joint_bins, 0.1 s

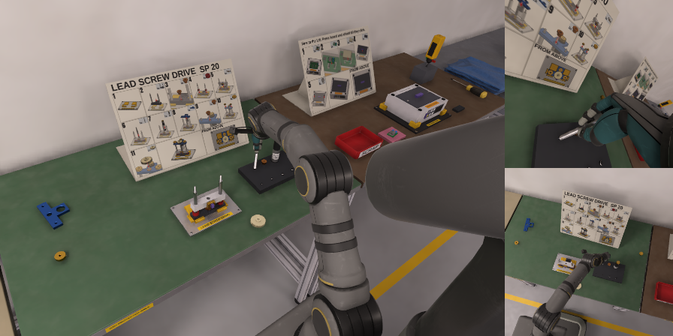R joints 16 35 -3 75 -23 39 41, 604 -209 105, 0 0 -100, 71 -70 0, 3, tips 13 32 104, 20 46 105, 5 49 105. Torso joints 497. Base. Camera -50 362 788, 57 -49 -66, -59 -80 9

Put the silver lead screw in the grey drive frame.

125 120 127 134 127 131 130 0 128 128 128 128 128 128 128 128 128 128 128 128 128
